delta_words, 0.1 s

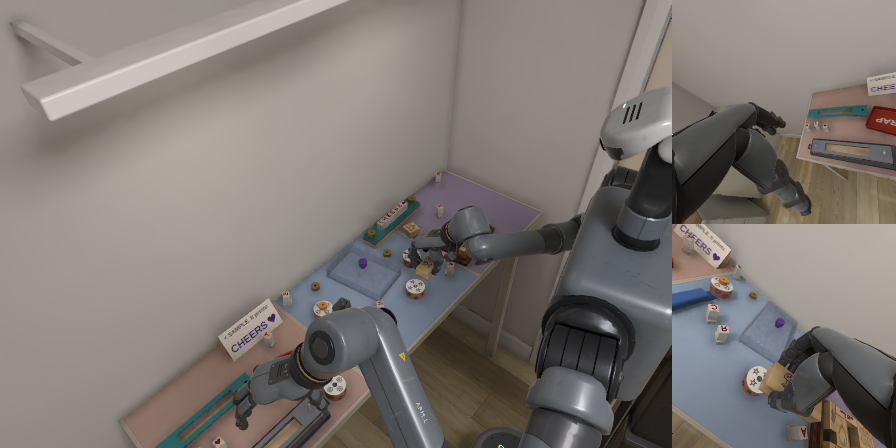R 167 961 909, 0 100 0, -78 0 63, 34, tips 17 20 124, 26 70 125, 6 71 124, -13 42 57. L -140 715 393, 0 100 0, 100 0 -5, 96, tips 17 13 122, 29 -106 123, 6 -107 125, -18 -107 121. Base. Camera 1077, -5 66 75, 100 8 0

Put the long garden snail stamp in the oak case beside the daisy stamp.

R right 32 up 1 away 42 ccw 1 close 15t501512498i499493499m500493498r500499500 L right 0 B500500500
